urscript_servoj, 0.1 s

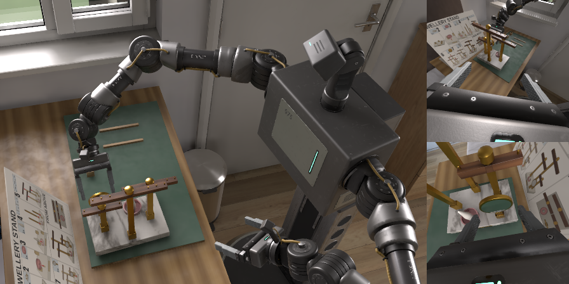R joints 89 42 -124 67 -18 45 -122, 637 -288 121, 11 72 -69, 99 -15 0, 83. L joints 87 67 -78 144 -34 -4 -89, 416 141 357, 33 -83 -46, -94 -30 -13, 110. Torso joints 798. Base. Camera 885 645 1503, -38 -53 -76, -87 49 9
servoj([1.5542, 0.7350, -2.1699, 1.1732, -0.3133, 0.7864, -2.1378]) # right
rq_move(61) # right
servoj([1.5196, 1.1657, -1.3660, 2.5113, -0.6010, -0.0726, -1.5470]) # left
rq_move(0) # left
set_torso([0.798])
set_base([0.000, 0.000, 0.0000])

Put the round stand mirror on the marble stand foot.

servoj([1.5937, 0.7872, -2.2093, 1.1476, -0.3307, 0.8680, -2.1803]) # right
set_base([0.000, 0.000, 0.0002])
